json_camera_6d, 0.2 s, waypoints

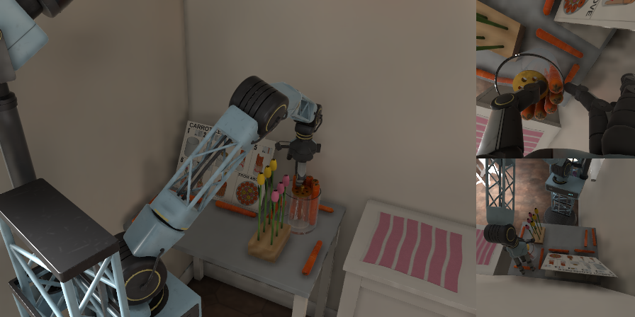R 232 71 1604, -3 82 57, 5 -57 82, 32, tips 0 -29 175, 30 119 161, 0 26 178, -30 120 161. Base. Camera 1806, 2 -86 -51
{"arm": {"position": [0.232, 0.071, 1.604], "rotation": [-0.998, -0.054, 0.022, 0.048, -0.566, 0.823], "gripper": 0.032, "thumb": [0.000, -0.029, 0.175], "index": [0.030, 0.119, 0.161], "middle": [0.000, 0.026, 0.178], "ring": [-0.030, 0.120, 0.161]}, "base": [0.000, 0.000, 0.000]}

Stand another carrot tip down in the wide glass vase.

{"arm": {"position": [0.232, 0.069, 1.604], "rotation": [-0.998, -0.054, 0.022, 0.048, -0.566, 0.823], "gripper": 0.032, "thumb": [0.000, -0.029, 0.175], "index": [0.030, 0.123, 0.157], "middle": [0.000, 0.026, 0.178], "ring": [-0.030, 0.124, 0.157]}, "base": [0.000, 0.000, 0.000]}
